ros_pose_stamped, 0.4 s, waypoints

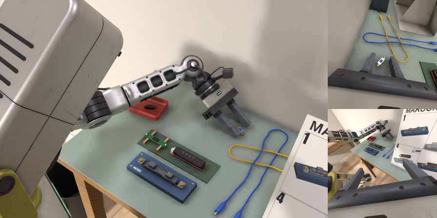R 308 -289 199, 40 82 -41, 90 -44 0, 110. L 621 100 20, 19 -82 -54, -97 -23 0, 40. Base. Camera 71 -372 759, 40 61 -69, 82 -57 -3
right_pose: {position: {x: 0.3080, y: -0.2887, z: 0.1990}, orientation: {x: -0.713, y: -0.444, z: -0.460, w: 0.288}}
right_gripper: {position: 0.1100}
left_pose: {position: {x: 0.6209, y: 0.1000, z: 0.0198}, orientation: {x: 0.688, y: -0.544, z: 0.376, w: 0.299}}
left_gripper: {position: 0.0399}
base: {forward: 0.0000, left: 0.0000, turn_left: 0.000}

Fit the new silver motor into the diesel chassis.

right_pose: {position: {x: 0.3078, y: -0.2886, z: 0.1992}, orientation: {x: -0.713, y: -0.444, z: -0.460, w: 0.288}}
left_pose: {position: {x: 0.6210, y: 0.1001, z: 0.0201}, orientation: {x: 0.686, y: -0.546, z: 0.375, w: 0.300}}
left_gripper: {position: 0.0046}
base: {forward: -0.0005, left: -0.0001, turn_left: 0.000}
